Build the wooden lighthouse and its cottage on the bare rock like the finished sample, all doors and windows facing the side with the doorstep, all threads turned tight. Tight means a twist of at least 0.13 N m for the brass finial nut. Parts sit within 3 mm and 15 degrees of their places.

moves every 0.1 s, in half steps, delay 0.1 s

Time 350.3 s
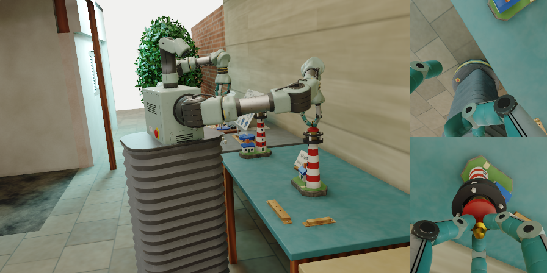C514 R616584611504600502499498600012t500487645i512508646m488508646e581545550 L526568742499600500599501514076t500473605i549472647m451472646e456520739

R497498497501618502500 Lt500500502
R497498497500590500500
R497500497500552500500 Lt500500498
Lt500500497
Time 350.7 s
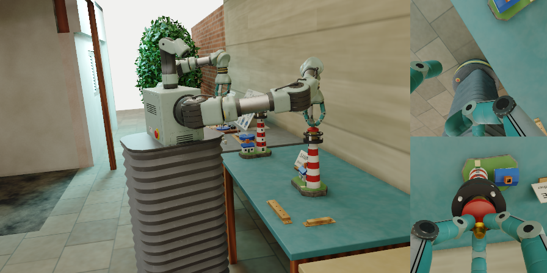C514 R615584611504600500559498581012t500487645i513507646m488507646e581545551 L526568742499600500599501514076t500474607i549472647m451472646e456520739

hold
hold
R497498497 Lt500501502
Lt500499502i497501502m503502502
Lt500494510i487505506m510506506
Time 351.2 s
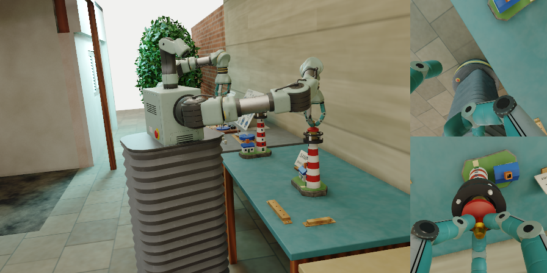C514 R615584611504600500562498578012t500487645i513508646m488508646e581545551 L526568742499600500599501514076t500474605i548473647m451472647e456520739

Lt500493520i475510509m521513509
Lt500493520i468514507m529517507
Lt500498514i478509504m525515503
Li484508500m516510500
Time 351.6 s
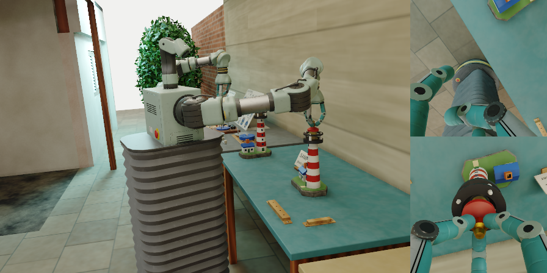C514 R615584611504600500562498578012t500487645i513508646m488508646e581545551 L526568742499600500599501514049t500466627i525481657m472484656e456520739

Lt500499500i491505498
Rt501506498i489495495m510494495 Lt500501501m504502499
Lt500507505i493506490m506503490
Lt500521513i498505472m506503473
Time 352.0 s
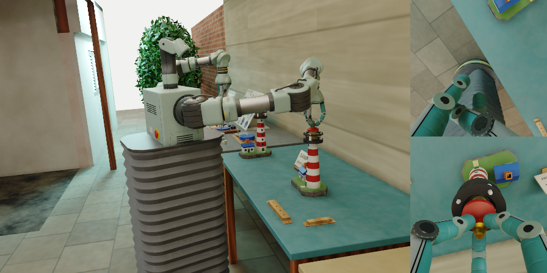C514 R615584611504600500562498578012t500487646i513508646m488508646e581545551 L526568742499600500599501514030t500467630i513488655m484491655e456520739

Rt501506498i488494494 Lt500529515i503502458m499499458
Lt500525512i509498466m493495464
Lt500520510i505496479m495495480
Lt500512505i502497489m498497490
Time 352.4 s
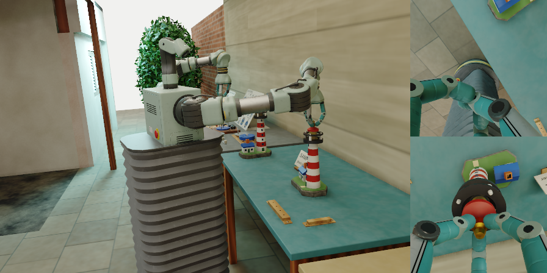C514 R615584611504600500562498579012t500487646i512508646m488508646e581545551 L526568742499600500599501514009t500496645i514492613m485492612e456520739

Li502498495
Rt501505497i490495495m509495495 L499498496
Rt500502499i495498498m504498498 L511506479500506496500t500501501
R497500497500498500500t500499500i501500500m499500500 L532518454501516491500
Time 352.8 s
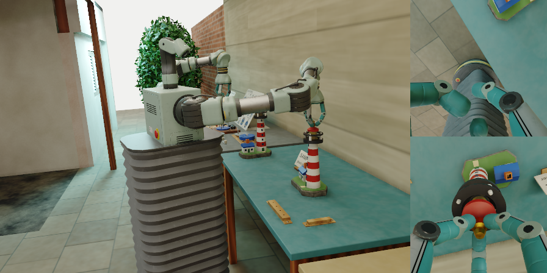C514 R615584611504600500562498579012t500487646i512508646m488508646e581545551 L526568742500600500599500514009t500499646i516491608m484491609e456520739

R499500496500468500500t500498500i502501500m499501500 L552530429501526485500
R499500496500422500500t500497500i503501500m498501500 L565540412501532480500
R501498497500384500500t500496500i503502500m498502500 L572544402500534478500
R499496498500368500500 L575546399498536477500
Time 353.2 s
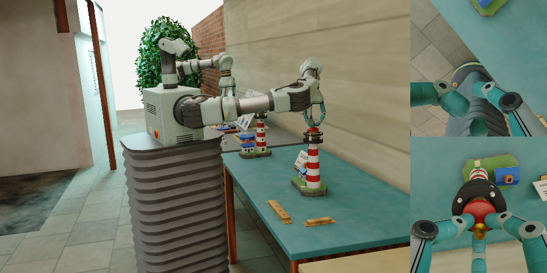C514 R615584611504600501539498592018t500484646i515510646m485509647e581544550 L535574730508600500600492498009t500500647i516490608m484491609e462524740

R499496498500364500500t500497500i501500500m498501500 L575546399495536476500
R499498496500364500500i501500500 L575546399493536477500
R499498496500362500500 L573546400493536477500
R499496498500362500500 L575548399493536477500
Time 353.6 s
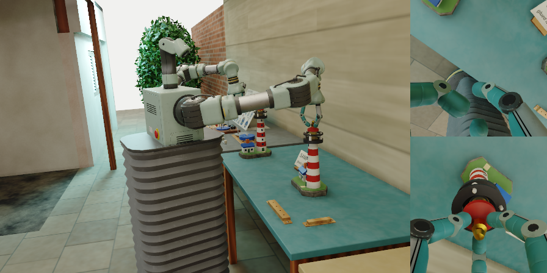C514 R615584611501600503450498586023t500481646i517510646m483510647e580540549 L551583711522597494594477475009t500500647i516490608m484491609e472529739

R499496498500362500500 L576548401492536478500
R497496499500364500500 L576548401490536478500e570542482
R497498499499364498500 L577546403490536478500e573542477
R497498499499362498500 L575548404488536479500
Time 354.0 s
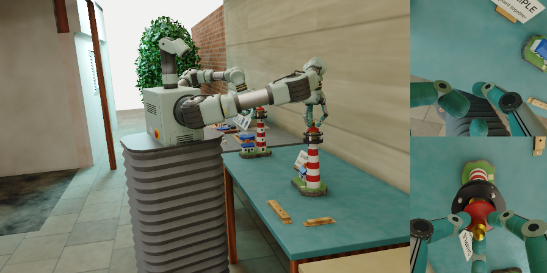C514 R616584611499600502402498521023t500481646i517510646m483510647e579536550 L565592694532593483583464457009t500500647i516490608m484491609e484536736

R496498500499362498500 L575548404488536479500
R496496500499362498500 L575548404486536480500
R496496500499362498500 L577548403486536480500
R497496499501362497500 L577548403485536482500
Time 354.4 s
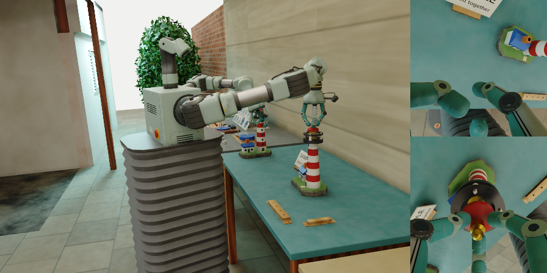C514 R616584611498600501413499451023t500481646i517510646m483510647e579532551 L577600678536588470569453445009t500500647i516490608m484491609e497546731

R497498499502364499500 L577548403483536483500
R497498499502364499500 L577548405483536483500
R497498499499364498500 L577548405482534485500
R497496499501362497500 L577548405482534485500
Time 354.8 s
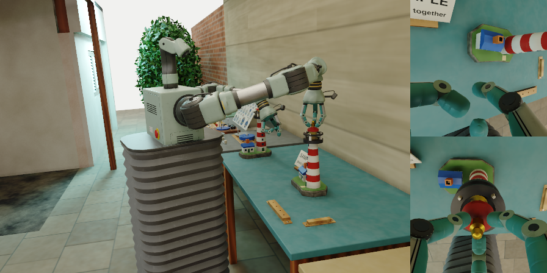C514 R616584611498600500477499403023t500481646i517510646m483510647e578529552 L592608661536581454551441437009t500500647i516490608m484491609e510558721

R496496500501362497500 L577548403480534486500
R496498500502362499500 L576548405480536486500
R496498500502366499500 L568554415483532489500
R497496499502372499500 L556562428486526490500
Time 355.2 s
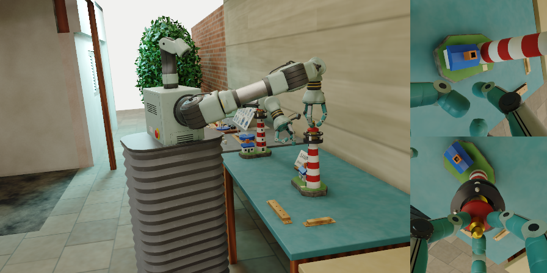C514 R616584611500600499557500418023t500481646i517510646m483510647e577526551 L606617644530572438532431435009t500500647i516490608m484491609e523570702

R496496500502376499500 L540568447489518493500
R496496501502372499500 L520570469
R494498502500388500500 L504558488497504497500
R494496502499428498500 L496536500
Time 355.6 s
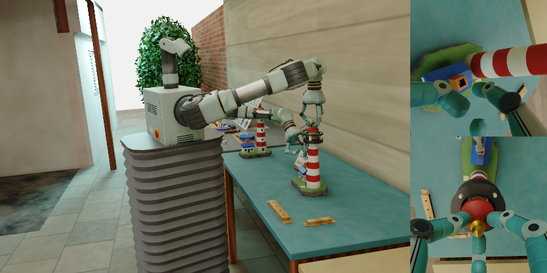C514 R616584611500600500599500488023t500481646i517510646m483510647e577525551 L613631635525567430523426437009t500500647i516490608m484491609e529578686

hold
R496496501500492500500
hold
hold
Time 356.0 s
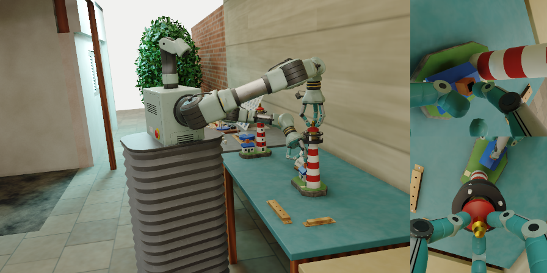C514 R616584611500600500600500502023t500481646i517510646m483510647e576524552 L613633635525567430523426437009t500500647i516490608m484491609e529579685

hold
R496498501
hold
R495498504 L491494504
R495496504
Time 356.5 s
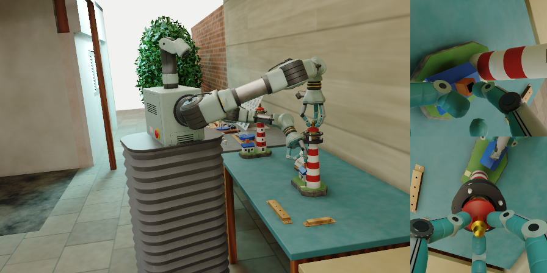C514 R616584611500600500600500502023t500481646i517510646m483510647e577525552 L613633635525567430523426437009t500500647i516490608m484491609e529579685

L491494504
hold
hold
hold
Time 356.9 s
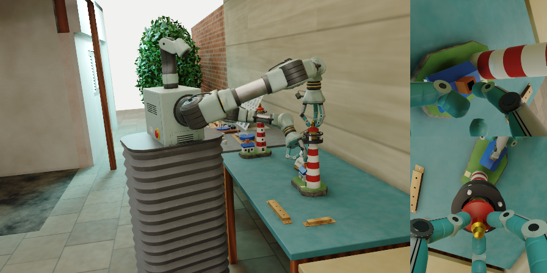C514 R616584611500600500600500502023t500481646i517510646m483510647e577524552 L613632636525567430523426437009t500500647i516490608m484491609e528579686

hold
L494502500
L494508500
L494510500
L494508500
L494506500
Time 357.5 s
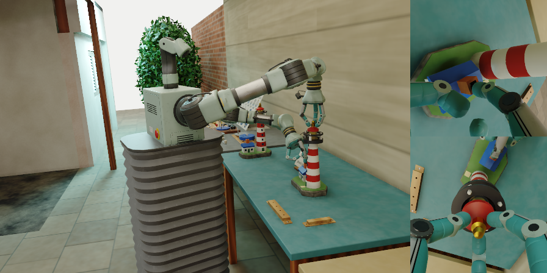C514 R616584611500600500600500502023t500481646i517510646m483510647e577524552 L613634636525567430523426437009t500500647i516490608m484491609e529580685

L493508498
L493510498
L493512498t500499499
hold
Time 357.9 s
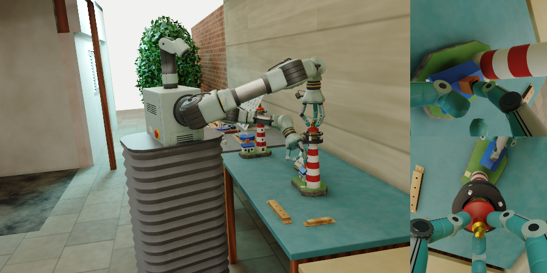C514 R615584612500600500600500502023t500481646i517510646m483510647e577525552 L613634636526567430523425437010t500502648i516490608m484491609e529581684

L495514498
Lt500497498
Lt500496498
hold
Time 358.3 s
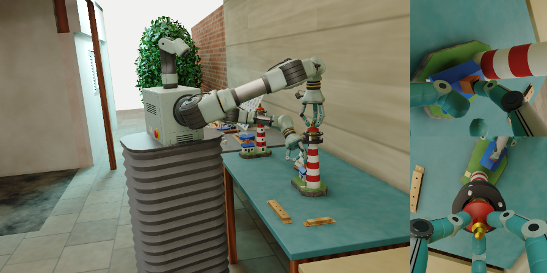C514 R615584612500600500600500502023t500481646i517510646m483510647e577525552 L613635636525566430522425438011t500503647i516490608m484491609e529581683

hold
Rt500504500i496497500m504497500 Lt500495499
L492514496
R500498500t500504500m504497500 Lt500494498
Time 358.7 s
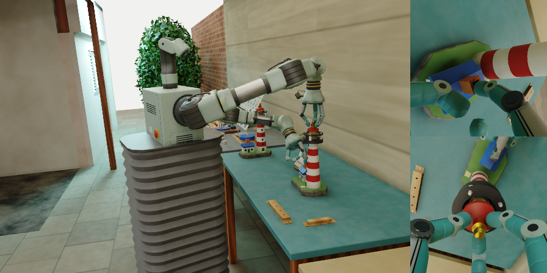C514 R615584612500600500600500502016t500484646i514508647m486508647e577525552 L613635636525566429522425438010t500502648i516490608m484491609e529581683

Rt500504500i496497500m505497500 L494516496
R500500500500510500500t500504501i496497500m501500500 L494516496t500494497
R500500500500548500500t500501500i498499499m503499499 Lt500493497
R500500500500590500500t500503498i494497497m507496496e506516504
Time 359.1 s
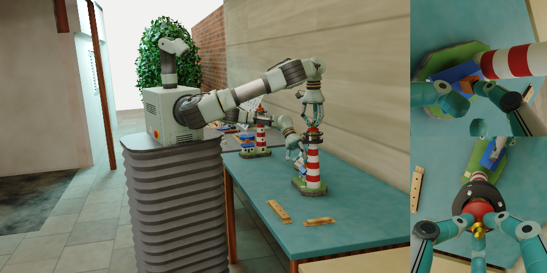C514 R615584612500600500600500494014t500485648i513507647m486508647e577525552 L613635636526566429522425438010t500502648i516490608m484491609e529581683

R500500500500620500500t500507496i490495494m511493494 Lt500493496
R499500498500630500500t500506496i491497495m509493494 Lt500493496
R497498499500632500500t500507496i490498495m510492494
R497498499500632500500t500507496i489498495m510492494 Lt500492496
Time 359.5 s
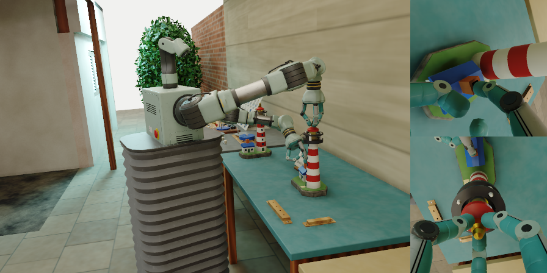C514 R616584612500600500569500428012t500486646i513505646m488508646e577527552 L613634636525566429522425438010t500501647i516490608m484491609e529581683

R498498501500632500500
R498498501500632500500
R498498501501632502500
R497498499501634502500 Lt500492496
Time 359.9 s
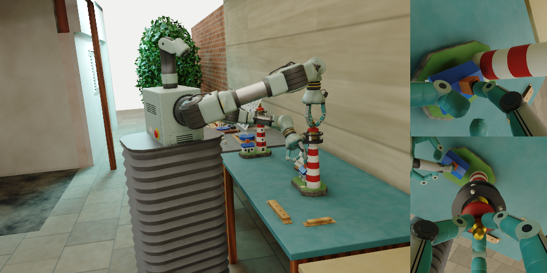C514 R616584612500600500497500400012t500486646i513505646m488508646e578529552 L613634636525566429522425438009t500501647i516490608m484491609e529581683

R498498501501634502500
R498498501498632501500i488499495m509491494
R498498501498632501500 Lt500492496
R498498501498632501500e505522507
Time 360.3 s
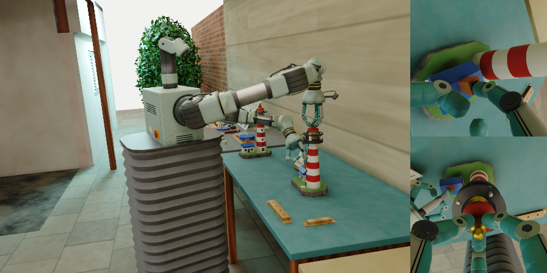C514 R616584611500600500426500433012t500486646i512506646m487507646e578531552 L613634636525566429522425438009t500501647i516490608m484491609e529581683

R496498501500632500500
R498498501500632500500 Lt500491495
R498498501500632500500
R499498503500632500500
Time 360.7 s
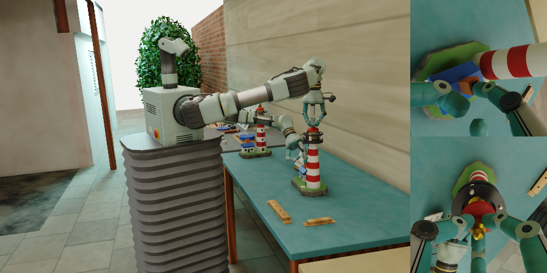C514 R616584611500600500400500506012t500486646i512506646m487507646e579534551 L613634636525566429522425438009t500500647i516490608m484491609e529581683

R499498503500632500500
R499498503500634500500
R499498503500634500500
R499498503498632501500
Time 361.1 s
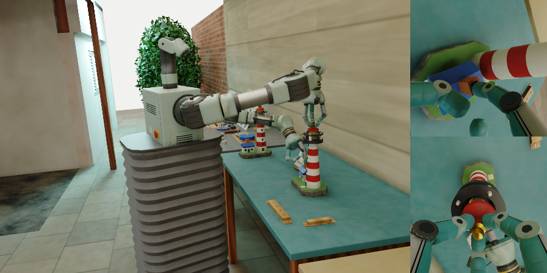C514 R615584612500600500443500582012t500486646i512506646m487507646e580537552 L613634636526566429522425438009t500500647i516490608m484491609e529581683

R501498502500632500500
R500498500500632500500
R500498500500632500500e504526509
R500498500500632500500
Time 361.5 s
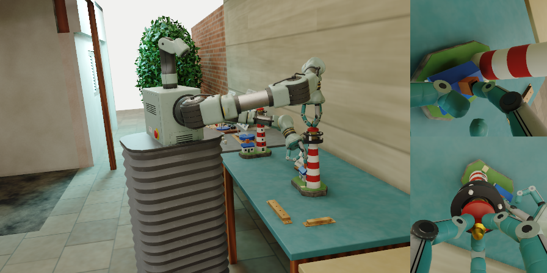C514 R615584612500600500509500600012t500486646i512506646m487507646e581541552 L613634636526566429522425438009t500500647i516490608m484491609e529581683

R500498500501632502500
R500498500500624500500
R500498500500584500500
R500498500500542500500
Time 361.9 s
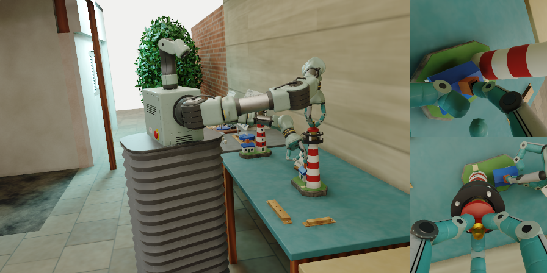C514 R615584612500600500575500567012t500486646i512506646m487507646e581544553 L613634636526566429522425438009t500500647i516490608m484491609e529581683

Lt500491495
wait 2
Rt500505498i492499497m507494496
Rt500502499i498500499m502498499
Rt500499500i501500500m499500500
Rt500498500i502501500m498501500
Rt500497500i503502500m497502500
hold
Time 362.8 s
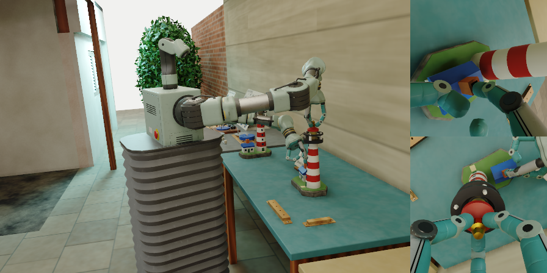C514 R616584612500600500576500565017t500483646i514507646m485508647e581545553 L613634636526566429522425438009t500500647i516490608m484491609e529581683

Rm498501500
Rt500499500i502502500m499501500 Lt500490495
R498498501500490500500t500499500m499501500
R498498501500448500500t500499500
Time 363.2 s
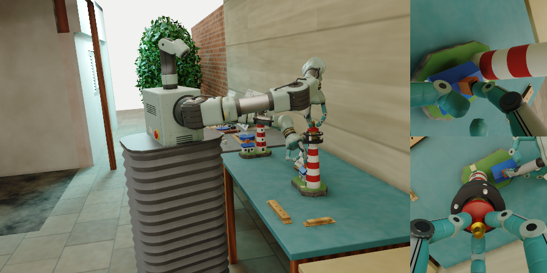C514 R616584612500600500575500566022t500481646i517509646m483509647e581545553 L613634636526566429522425438009t500500647i516490608m484491609e529581684

R500498500500402500500
R499498498500370500500t500499501
R500500500500360500500
R498498501499358498500
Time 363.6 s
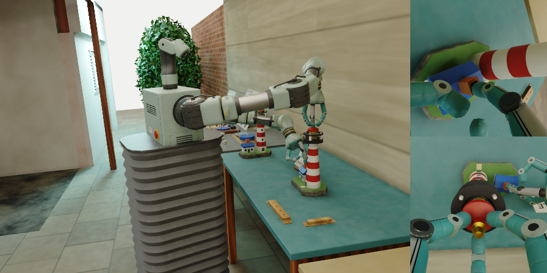C514 R616584612500600500519500598023t500480647i517509646m483510647e581541552 L613634636526566429522425438009t500500647i516490608m484491609e529581684

R498498501499358498500 Lt500491494
R498498501500358500500e497484503
R498500501500358500500
R498498501500358500500
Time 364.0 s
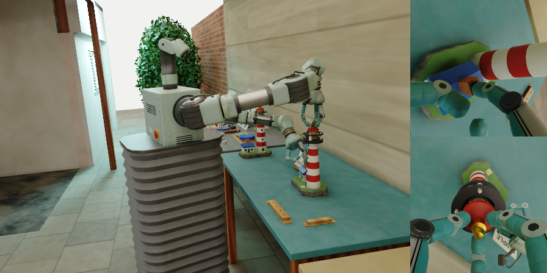C514 R616584612500600500430500571023t500480647i517509646m483510647e580537552 L613634635526566429522425438009t500500646i516490608m484491609e529581683

R498498501502358499500
R498498501500358500500
R498498501500358500500 L492518501t500491495
R498498501500358500500
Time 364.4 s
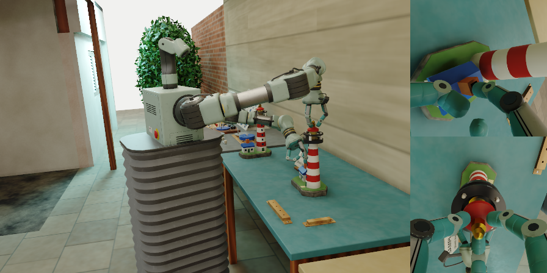C514 R615584612500600500400500493023t500480647i517509646m483510647e579534552 L613634635526566429522425438009t500500646i516490608m484491609e529581683

R498498501502358499500
R498498501502356499500
R498498501502356499500
R500498500499358498500
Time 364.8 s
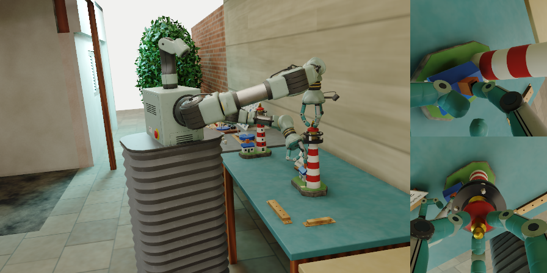C514 R615584612500600500432500426023t500480647i517509646m483510647e578531552 L613634635526566429522425438009t500500646i516490608m484491609e529581683

R500498500499358498500
R498500501500358500500
R498498501500356500500 Lt500491496
R498498501500358500500
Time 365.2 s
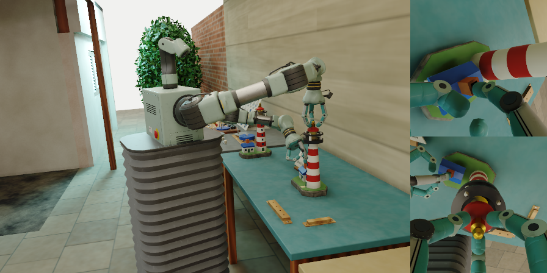C514 R616584611500600500511500401023t500480647i517509646m483510647e578528552 L613634636526566429522425438009t500500647i516490608m484491609e529581683

R498498501502358499500
R498498501502358499500
R498498501500358500500
R500498500500358500500
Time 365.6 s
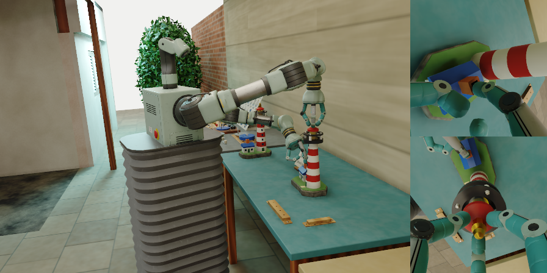C514 R615584612500600500583500444023t500480647i517509646m483510647e577526552 L613634636526566429522425438009t500500647i516490608m484491609e529581683

R500500500500368500500 Lt500491494
R500498500500410500500
R498498501500454500500
R498498501
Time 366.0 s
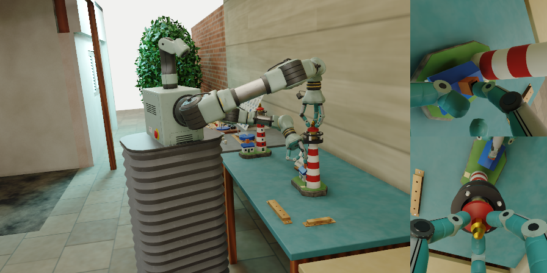C514 R616584612500600500600500501023t500480647i517509646m483510647e577525553 L613634636526566429522425438009t500500647i516490608m484491609e529581683

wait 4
R500500500
Lt500490495
hold
R500498500
hold
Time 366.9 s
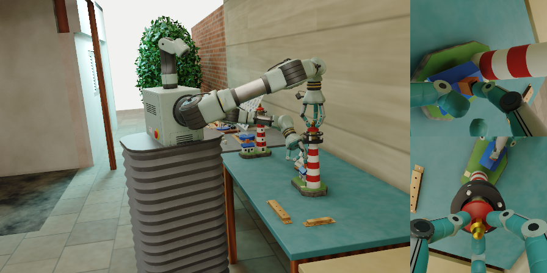C514 R616584612500600500600500502023t500480647i517509646m483510647e577525553 L613634636526566429522425438009t500500647i516490608m484491609e529581683

hold
Rt500502500m501500500
Rt500506500i496498501m505498500
R496496501
R496494501i496498500m505497500
Rt500500499i494497499m505497500
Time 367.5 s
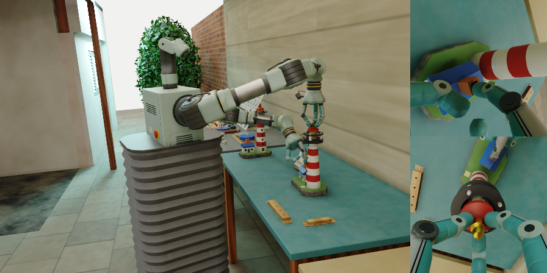C514 R616584612500600500600500502015t500484648i514508647m487508647e577525553 L613634636526566429522425438009t500500647i516490608m484491609e529581683

R498498501500528500500i494497499m501499499e503510503
R498498501500570500500t500504498i498499498m503498498
R497500499500608500500t500508498i494497497m507496496
R497498499500626500500t500509497i492496495m510494495
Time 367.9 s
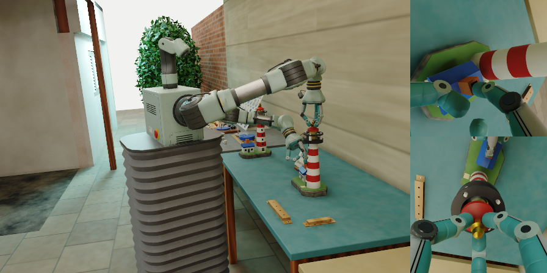C514 R616584612500600500592500460013t500486647i513506647m488509647e577526552 L613634636526566429522425438009t500500647i516490608m484491609e529581683

R497498499500632500500i490496495m510493495
R500498500500634500500t500508496i488496494m510492494
R500498500500632500500t500509496i487496494m510491494
R498498501500632500500i487496493m511491493
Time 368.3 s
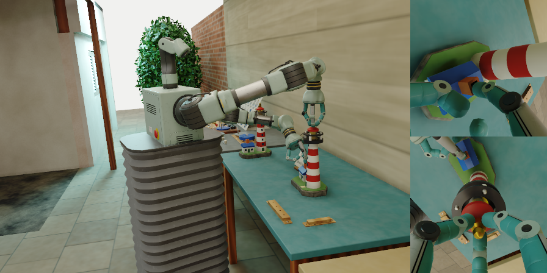C514 R616584612500600500536500407012t500486647i513506646m488508647e577527552 L613634636526566429522425438009t500500647i516490608m484491609e529581683

R497498499500632500500i487496494
R497498499500632500500
R497498499501632502500e507518506
R498498501499634503500
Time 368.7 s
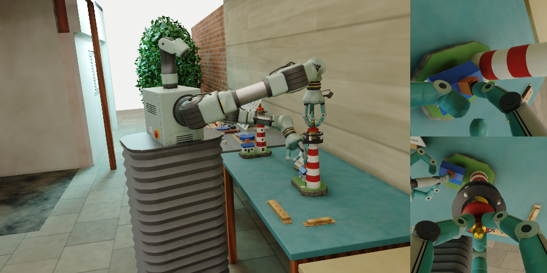C514 R616584612500600500467500406012t500486647i513505647m488508647e578529551 L613634636526566429522425438009t500500647i516490608m484491609e529581683

R498498501499634503500
R498498501498632501500 L492516501t500491494
R498498501500632500500i487497494
R498498501500632500500
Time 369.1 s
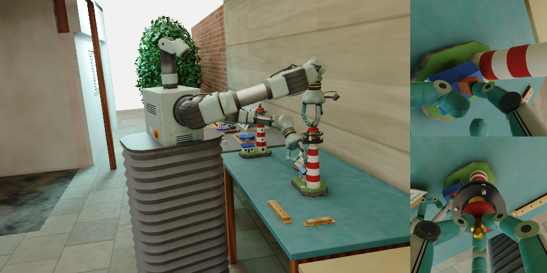C514 R616584611500600500405500467012t500487647i512506647m488508647e579532552 L613634635525566429522425438009t500500646i516490608m484491609e529581683

R498498501500632500500e507524506 L492516501
R496498501498632501500 L492516501t500491495
R496498501498632501500
R499498503500634500500
